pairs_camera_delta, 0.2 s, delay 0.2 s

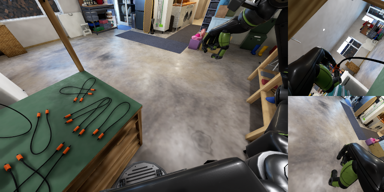R 268 -167 399, 0 67 74, -21 -72 66, 19, tips 16 23 106, 17 71 107, 6 44 75, -10 40 66, -21 39 60. L -733 22 404, -63 -8 77, 10 98 18, 2, tips 18 -34 106, 18 -57 108, 7 -45 63, -10 -43 56, -22 -42 51. Base. Camera 494, 0 -67 -74

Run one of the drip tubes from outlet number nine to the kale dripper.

R: position x=+0 y=+0 z=+0 rotation rx=+0.0 ry=-0.1 rz=+0.1 grip=+1 thumb thumb_x=+0 thumb_y=-1 thumb_z=+0 index index_x=+0 index_y=+0 index_z=+0 middle middle_x=+0 middle_y=+0 middle_z=+0 ring ring_x=+0 ring_y=+0 ring_z=+0 little little_x=+0 little_y=+0 little_z=+0 | L: position x=+44 y=-61 z=-66 rotation rx=+13.4 ry=+3.2 rz=+3.9 grip=-2 thumb thumb_x=+1 thumb_y=-15 thumb_z=-8 index index_x=+3 index_y=+15 index_z=-10 middle middle_x=+0 middle_y=+0 middle_z=+0 ring ring_x=+0 ring_y=+0 ring_z=+1 little little_x=+1 little_y=+1 little_z=+1 | base forward=+0 left=+0 turn_left=+0.0
